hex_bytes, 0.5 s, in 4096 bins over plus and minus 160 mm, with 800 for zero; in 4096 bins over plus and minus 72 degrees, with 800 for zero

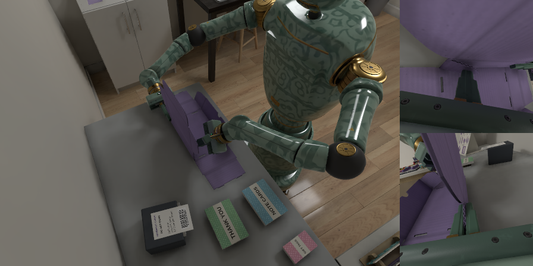R -143 757 611, 46 24 -85, -88 1 -48, 3. L -38 753 476, -70 70 15, -16 -36 92, 0. Base. Camera 799, -3 82 57, 100 3 0

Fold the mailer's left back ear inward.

800800800800800800FF87D983D777837816817FFE800800800
